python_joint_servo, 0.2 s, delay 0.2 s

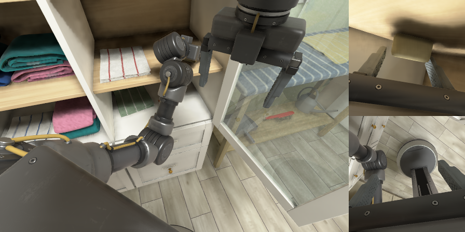R joints 154 -7 -116 98 -39 57 -152, 383 55 443, 0 0 -100, 0 -100 0, 110. L joints 41 -5 -1 107 35 -82 144, 713 275 310, 90 0 -44, 0 100 0, 75. Torso joints 633. Camera 119 37 644, 57 31 -76, 48 -88 0
right.servo_j([2.689, -0.130, -2.029, 1.712, -0.680, 0.999, -2.654])
right.gripper.move(0.110)
left.servo_j([0.707, -0.079, -0.013, 1.872, 0.608, -1.434, 2.520])
left.gripper.move(0.075)
torso.move(0.633)

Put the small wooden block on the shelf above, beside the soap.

left.servo_j([0.636, 0.041, -0.229, 2.134, 0.673, -1.620, 2.675])
